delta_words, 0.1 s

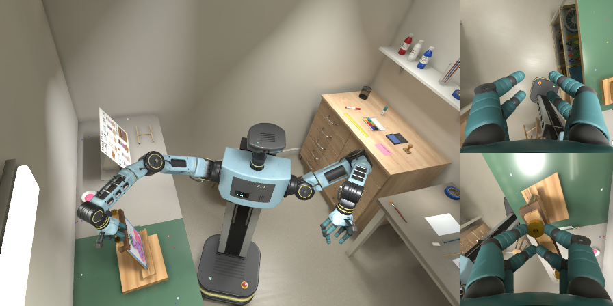R -323 1171 650, 25 95 17, -97 25 6, 20, tips 19 -19 131, 19 17 131, -19 6 127, -19 -6 127. L 535 1038 620, -5 95 -30, -99 -9 -11, 36, tips 19 26 131, 19 -26 131, -19 -26 131, -19 26 131. Base. Camera 1589, 8 70 71, 99 -12 0

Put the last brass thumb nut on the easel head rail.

R right 8 up 2 near 2 tipaway 7 cw 27 tipleft 3 close 15t500512496i500481492m500493497r500507497 L right 0 open 1t500500500i500499500m500500500r500500500 B500500500
